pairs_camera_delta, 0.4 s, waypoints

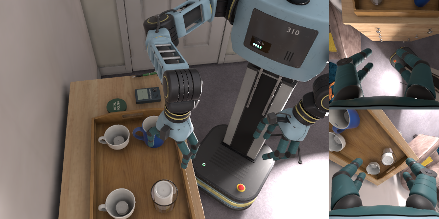R 18 103 716, -8 69 72, 80 47 -36, 91, tips 19 -53 131, 19 54 131, -19 53 131, -19 -53 131. L 283 100 755, -38 62 69, -15 -77 61, 51, tips 19 34 131, 19 -34 131, -19 -34 131, -19 34 131. Camera 873, 0 -62 -78

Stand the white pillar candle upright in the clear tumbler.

done
